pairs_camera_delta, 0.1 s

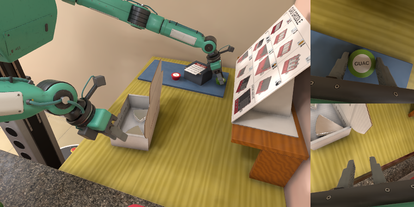R -105 92 582, 52 51 69, 80 1 -61, 30. L 359 -131 1116, 44 77 46, -22 59 -77, 53. Base. Camera 617, 0 -79 -61

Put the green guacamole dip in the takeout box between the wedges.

R: position x=+0 y=+0 z=+0 | L: position x=+0 y=-1 z=+0 rotation rx=+0.0 ry=+0.0 rz=+0.1 grip=-2 | base forward=+0 left=+0 turn_left=+0.0
